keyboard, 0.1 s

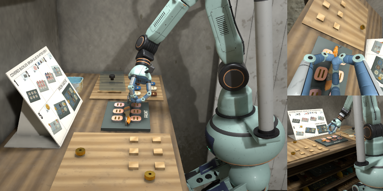R -22 441 1088, -17 77 -62, -99 -11 13, 0, tips 0 -10 138, 2 -2 126, -6 6 136. Base. Camera 539, 1 36 93, 100 -3 0

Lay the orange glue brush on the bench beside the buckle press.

> z6 thumb 0 -12 9 index 11 6 10 middle -9 6 8
